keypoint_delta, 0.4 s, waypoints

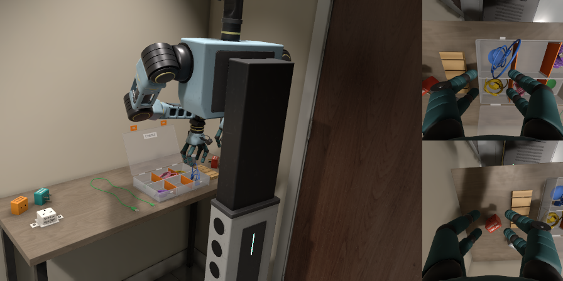R 119 569 1603, 0 100 0, -74 0 -67, 40, tips 19 -28 131, 19 28 131, -19 28 131, -19 -28 131. L -25 601 1461, -2 100 1, -71 0 -70, 50, tips 19 33 131, 19 -33 131, -19 -33 131, -19 33 131. Base. Camera 1465, 3 33 95, 100 -8 0

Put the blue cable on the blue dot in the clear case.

R500500500504500503497500497t500500500i500500500m500500500r500500500 L495494499501500493507501499t500500500i500500500m500500500r500500500 B500500500
